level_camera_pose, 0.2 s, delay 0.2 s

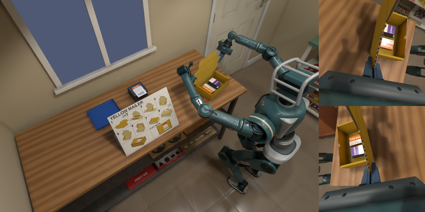R 423 1092 1285, -40 82 -41, -66 4 75, 2. L 196 1095 1074, 42 83 35, 69 -4 -72, 2. Base. Camera 2095, -4 79 61, 100 5 0
R606773571460582459434504575002 L549774519542583535569496428002 B500500500

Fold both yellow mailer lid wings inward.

R607773569452583470453504588000 L551773517532584544584496446000
